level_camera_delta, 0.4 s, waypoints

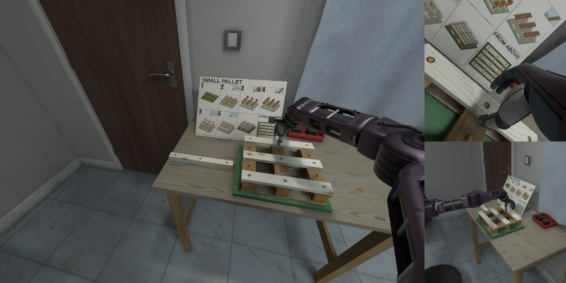R 276 400 537, 0 100 0, 19 0 98, 47, tips 13 9 105, 20 69 106, 5 69 105, -8 35 52, -18 34 46. Base. Camera 488, 0 62 79, 100 0 0

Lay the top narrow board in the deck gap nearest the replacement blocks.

R415473489500501500499t500500500i500499500m500501500r500499503l501499504 B500501500
